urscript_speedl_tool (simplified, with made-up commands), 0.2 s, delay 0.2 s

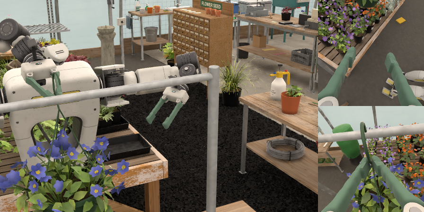R -311 407 1202, 50 40 -77, -84 1 -55, 5. L -18 659 1620, -54 57 -62, -76 -1 65, 70. Camera 2035, -1 34 94, 100 2 0

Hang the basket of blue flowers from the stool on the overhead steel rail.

right: speedl(in_tool([0.006, 0.018, 0.009, -0.17, 0.01, 0.08]), a=5)
right: rq_move(255)
left: speedl(in_tool([0.000, 0.000, 0.000, 0.00, 0.00, 0.00]), a=5)
left: rq_move(110)
